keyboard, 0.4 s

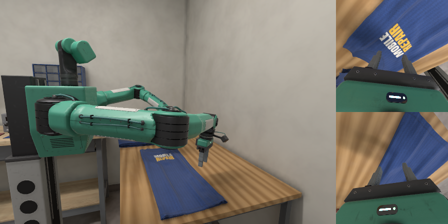R 177 362 739, -9 100 -3, -52 -7 -85, 60. L -16 363 1036, -9 100 -2, -51 -6 -85, 60. Base. Camera 477, 0 15 99, 100 -1 0

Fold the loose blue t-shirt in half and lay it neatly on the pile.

R> a18 f9 w52 i1 q16 l1 L> a23 f8 s64 i1 q16 l2
